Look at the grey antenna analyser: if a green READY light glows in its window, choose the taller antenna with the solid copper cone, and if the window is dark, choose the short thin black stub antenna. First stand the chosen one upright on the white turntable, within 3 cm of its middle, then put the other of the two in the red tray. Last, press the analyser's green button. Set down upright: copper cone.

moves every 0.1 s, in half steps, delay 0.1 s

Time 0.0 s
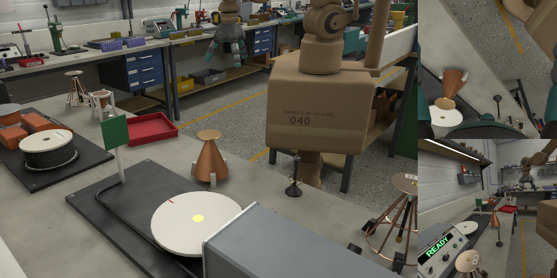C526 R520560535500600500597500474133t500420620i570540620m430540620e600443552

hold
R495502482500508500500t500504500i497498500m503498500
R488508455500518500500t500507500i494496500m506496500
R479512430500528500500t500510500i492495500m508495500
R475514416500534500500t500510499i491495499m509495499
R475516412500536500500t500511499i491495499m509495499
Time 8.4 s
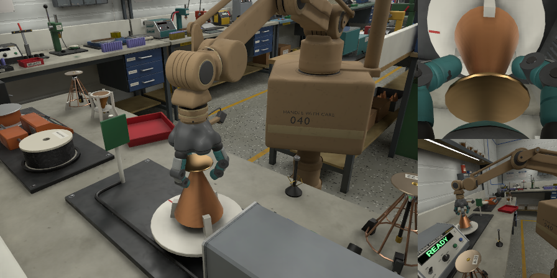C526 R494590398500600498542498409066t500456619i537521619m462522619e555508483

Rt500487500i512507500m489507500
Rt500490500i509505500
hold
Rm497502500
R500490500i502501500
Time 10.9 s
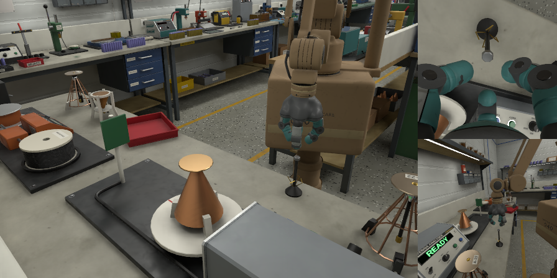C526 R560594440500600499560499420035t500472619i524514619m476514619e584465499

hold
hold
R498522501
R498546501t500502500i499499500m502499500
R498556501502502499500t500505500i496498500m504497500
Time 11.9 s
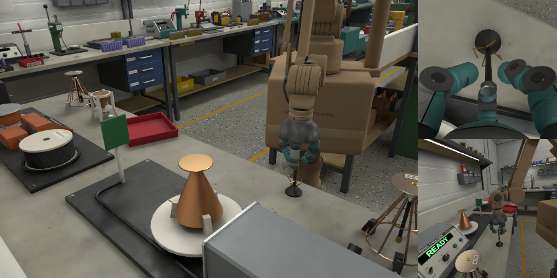C526 R560610440500600500560500420023t500479620i520511621m481511623e580476489

Rt500506499i493496501m507496498
R501498502t500506500i493496499
Rt500506500m504498498
Rt500505500i496498498
Rt500506498
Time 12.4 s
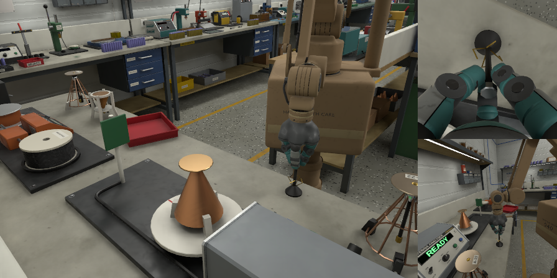C526 R560610440500600500560500420008t500487621i514508622m487507621e580476489

Rt500503498i499499500m501500500
Rt500504496i495497497m504498497
Rt500504497i493496496m506497496
Rt500503498
Ri496498498
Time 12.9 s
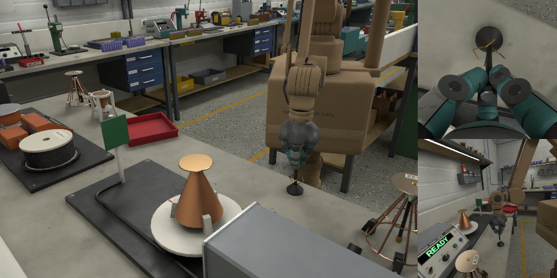C526 R560610440500600500560500420005t500489619i512507621m488507621e580476489

Ri496498498
hold
R500496500
R496476505
R489454513500504500500
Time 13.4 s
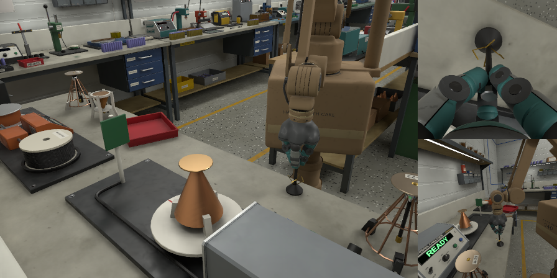C526 R560609440500600500560500420005t500489619i512507621m488507621e580476489

R468444530500510500500i495499497
R447448550498516501500i495499497
R428462566498520501500i495499497
R420476575500522500500i494498497m506497496
R414488578500524500500i493498496m507497496
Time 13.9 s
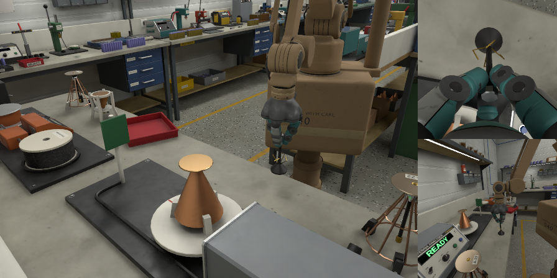C526 R547597451500600500550500414005t500490619i513507621m488507621e578466501

R414496578500524500500t500503498i492497496m507497496
R414500578500522500500t500504497i491497495m508496495
R414500578501522502500i491497495m508497495
R414498578501522502500i491497495m508497495
R414498578503522501500i491497495m508497495
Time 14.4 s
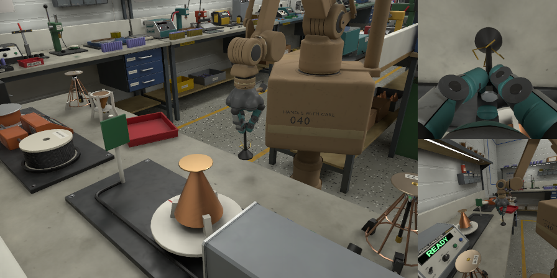C526 R523596473500600499529499404004t500490618i512507621m489507621e564464513

R415500580503524501500i491498495m508497495
R414500578501524502500i491498495m508497495
R414500578501522502500i491498495m508497495
R414500578500522500500t500503498i491498495m509497495
R414500578500522500500i491498495m509497495
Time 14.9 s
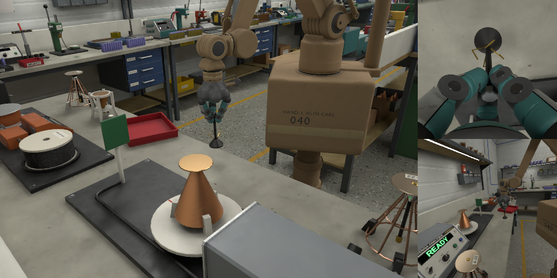C526 R500596494501600499509499400004t500490618i512507621m489507621e554466524

R414500578501524502500i491498495m509497494
R414500578501524502500i491498495m509497494
R414500578501522502500i491498495m508497495
R414500578501522502500i491498495m509497495
R414500578501522502500i491498495m509497495
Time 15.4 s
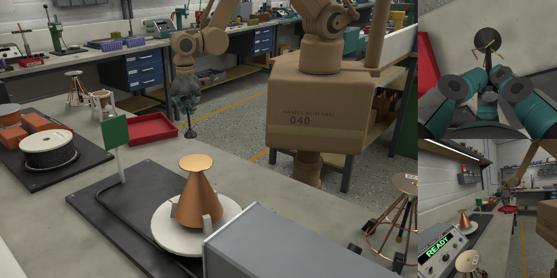C526 R480596512500600499491499400004t500489618i512507621m489506621e546470533

R416498577500522500500i491498495m509497494
R416498577500522500500i490498494m509497494
R414500578501524502500i490498495m508497495
R414500578501524502500i490498495m509497495
R416500577501522502500t500503499i490498495m509497495
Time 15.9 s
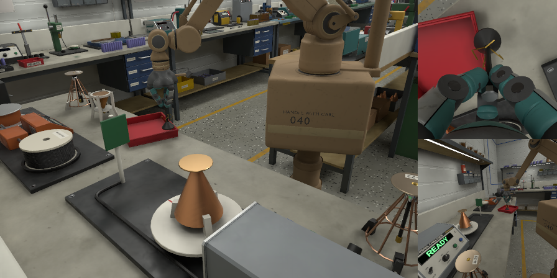C526 R458596533500600499470499405004t500489619i512507621m489506621e537477543

R419502574501522502500i490498495m510497494
R427506567501520502500i490498495m509497494
R435510558501518502500i490498495m509497495
R449514545501514502500i490498495m509497494
R463518533500510500500i490498495m510496493
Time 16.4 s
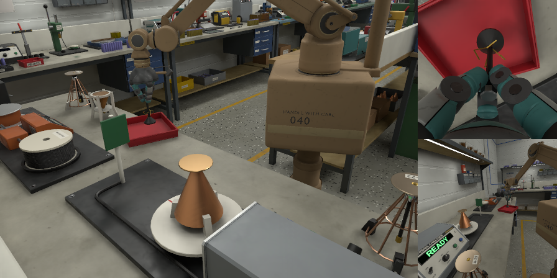C526 R438598551500600499454499411005t500489619i512507621m488507621e528488552

R481512516500506500500i490498495m509497494
R494504505i491498495m509497494
Ri491498495m510496494
R503498501501500502500i491499495m510496493
Rt499503498i491499495m511496493
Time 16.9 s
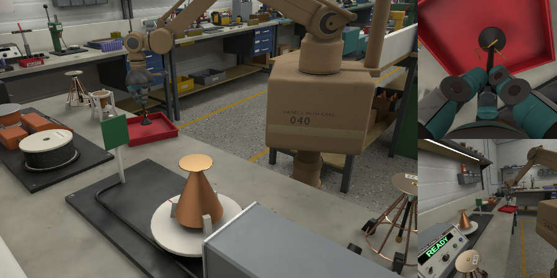C526 R435600554500600500450499413004t500489619i511507621m488507621e525494554

R500502500t499503498i491499495m510497494
R502518499504500503500t499503498i491499495m509497494
R502534499505500506500t499503498i491499496m510496494
R500538500508500507500t499502499i493500497m509497495
R501534502507500505500t499501499i495501498m508497495
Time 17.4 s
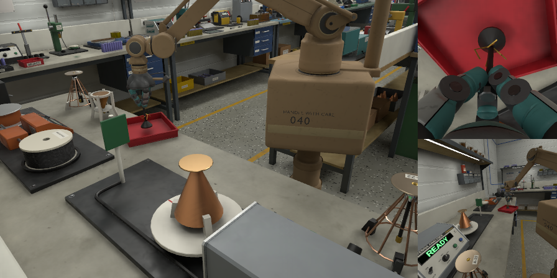C526 R435605554497600502450500413004t500489619i511507621m488507621e525495553

R503528501i494500497m508497495
R502522499501500502500i494500497m508497495
R500512500i494500497m508497495
Rt499502499i494500497m507498496
Rt499503499i493500497m508497495
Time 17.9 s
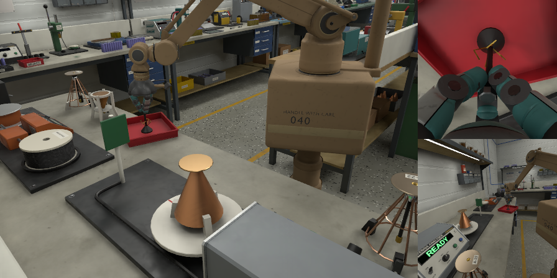C526 R435610554494600505450502413004t500489619i511507621m489507621e523498552

Rt499504498i492499496m509496494
Rt499503498i494499497m507497495
R500504500t500500499i498500499m502499499
R500502500t500499500i501500500m499500500
Rt500499500m498501498
Rt500498500i501500500m497501497
Rm497502497
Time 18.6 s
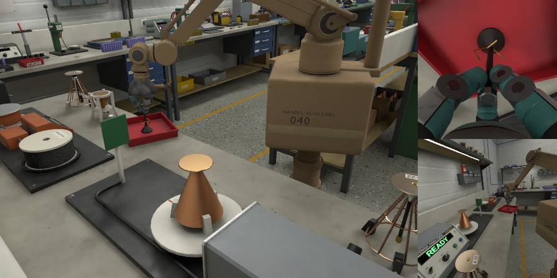C526 R435610554495600505450502413006t500488619i513507621m488507621e523498552

R500498500t500496500i502501501m496503498
Rt500491500i508504498m492505500
Rt500487501i510506498m489506501
Rt500487501i513508500m488507502
Ri509505500
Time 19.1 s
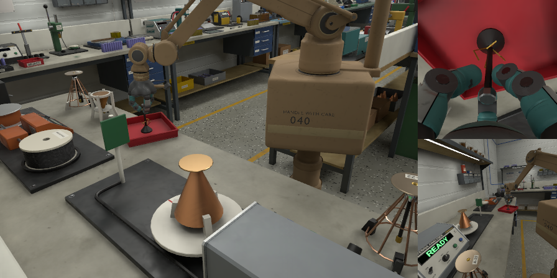C526 R435610554495600505450502413024t500478619i518510619m479512618e523498552

Rm495503501
Rm499501501
R500494500m501499501
R502468499
R506438495t500503500i498499500
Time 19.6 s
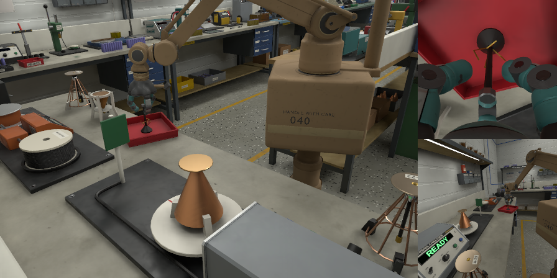C526 R435610554495600505450502413038t500471620i525514620m473515620e523497552

R522420477497496504500t500506500i495497500m504498500
R536422457497492508500m505497500
R555444436496488509500t500506500i495497500m505497500
R566470419494488510500t500506499i494496502m506497499
R573490410494488510500t500506499i494496502m507496502
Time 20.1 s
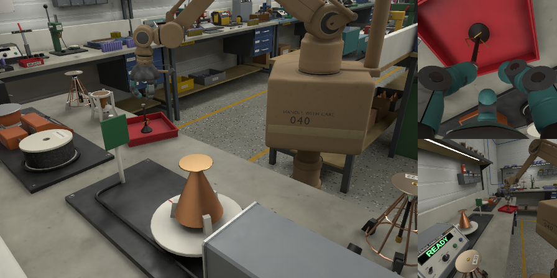C526 R442593546490599503455498411028t500477620i521512620m477513620e533481549

R573498410496488509500t500506500i493496501m506496503
R575500410496488509500t500505500i494496499m507496501
R572500409494488510500t500505500i495497498m507496498
R572502409494488510500t500506500
R573502410494488510500t500505500m504498498
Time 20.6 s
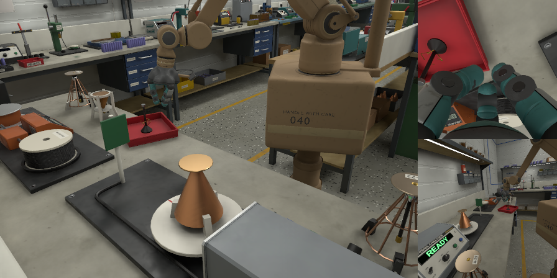C526 R461592522481598497465490407012t500485620i514508622m485509623e543470540

R573500410494488510500t500505498
R573500410493488508500t500505498
R575502410495488507500
R573502410496488509500
R573500410494488510500t500499500i503502501m498501501
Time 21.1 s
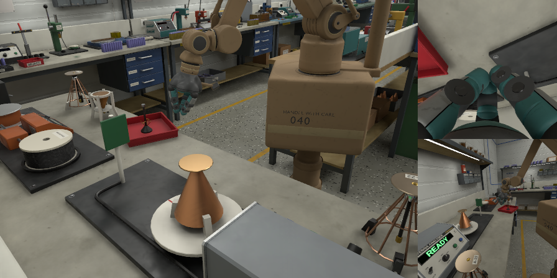C526 R480592499473596490476483404003t500491619i512507621m488507621e552465530

R572500409494488510500t500504498i495497497m505497497
R573500410494488510500t500499500i502501501m498501501
R573502410494488510500t500501500i499500500m501500500
R573502410493488508500
R573500410493488508500
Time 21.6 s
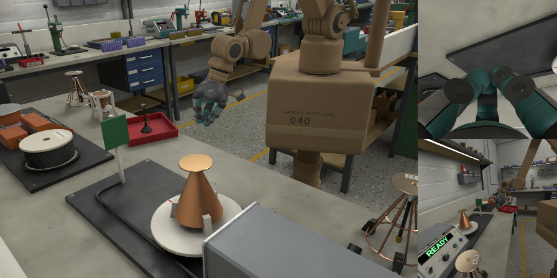C526 R501593473465592481490476403004t500491619i513507622m488507621e563464516

R573500410494486510500
R573500410494486510500
R572502409496488509500t500499500i501500500m499500500
R572502409496488509500t500508495i488493492m512493492
R573502410494488510500t500516487i478487480m522487480
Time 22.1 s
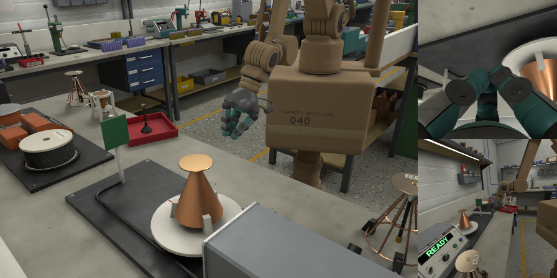C526 R518593451460588474501472404003t500492618i512507621m488507621e571466506

R574500412494488510500t500518485i476486476m524486476
R573500410494488510500t500515488i481489482m519489482
R570502410494488510500t500509492i488493489m512493489
R570502410494488510500t500504496i495497496m505497496
R573502410494488510500t500500499i500500499m500500499
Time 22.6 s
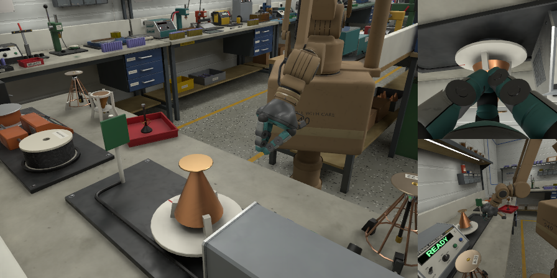C526 R537594427455582465514468406000t500493618i509505620m491505620e582469495

R574500412494486510500i500500499m500500499
R573502410494486510500i499500500m501500500
R568506409496488509500
R561510405496488509500
R547518408495488507500
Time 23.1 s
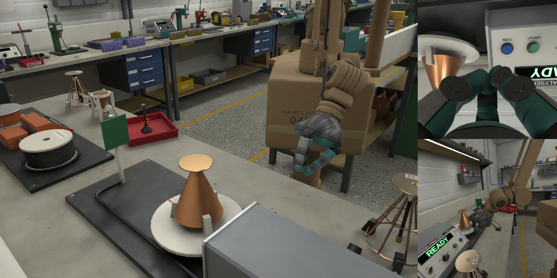C526 R556594404452576457527466410002t500492618i511506621m489506621e593476485

R529528417493490508500
R506534434495492507500m502499499
R490534451497492506500i498499499
R489522474
hold
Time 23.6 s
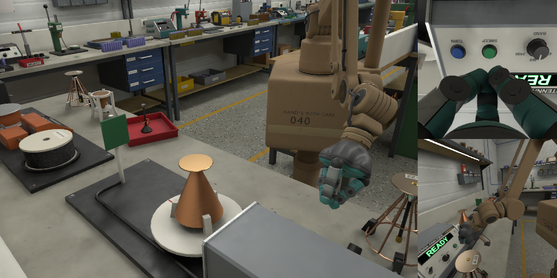C526 R562602383451571449538465414001t500491618i510506620m490506620e597490475

hold
hold
Rt500503499
hold
R495504496t500503498
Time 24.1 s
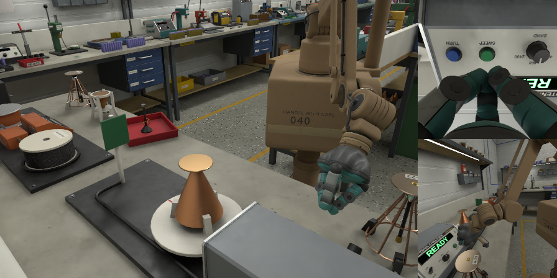C526 R561603383451571449538465414001t500491618i510506620m490506620e596490475

R487514489
R482524482
R481526481
R484522481
R485518483
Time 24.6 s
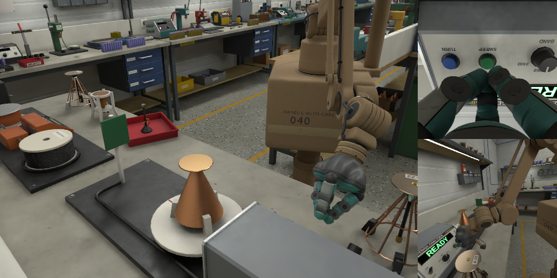C526 R558607379451571449538465414001t500492618i510506620m490506620e595495472

R486516487
R487514489m502499498
R489512492
R492508493
R493508495m502499499
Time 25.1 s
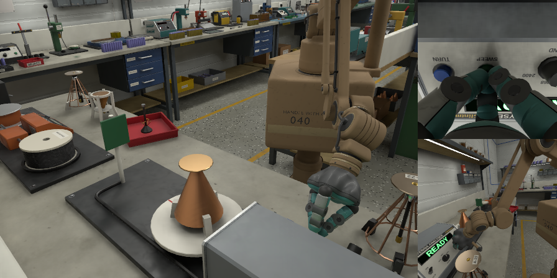C526 R555611376451571449538465415001t500492618i510506620m490506620e593500470

hold
R496506497
hold
hold
R510486511t500499500i500500499m499501500
